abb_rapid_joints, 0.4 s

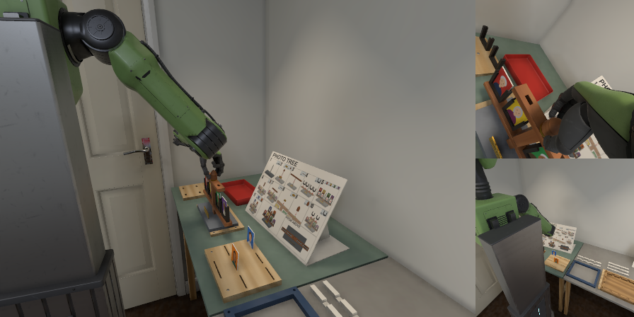R joints -16 40 110 -89 70, 340 -446 202, -17 -10 -98, 50 -87 0, 31, tips 15 24 124, 24 70 125, 6 69 125, -10 40 66. Torso joints 913. Base. Camera -659 -306 558, 93 -23 -28, -25 -97 -3
MoveAbsJ [-15.7,40.2,110.4,-88.7,69.6], vmax, fine, tool0;
g_MoveTo 31.1;
Set_thumb [15.2,23.6,124.0];
Set_index [24.0,70.2,125.0];
Set_middle [6.0,69.3,125.1];
Set_ring [-9.7,40.2,65.8];
Set_torso [913.5];
Set_base [0.0,0.0,0.0];

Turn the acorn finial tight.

MoveAbsJ [-15.7,40.2,110.4,-88.8,69.6], vmax, fine, tool0;
g_MoveTo 21.6;
Set_thumb [15.2,27.9,124.0];
Set_index [24.0,64.8,125.0];
Set_middle [6.0,65.9,125.0];
Set_ring [-9.8,40.2,65.5];
Set_base [0.2,0.0,0.0];
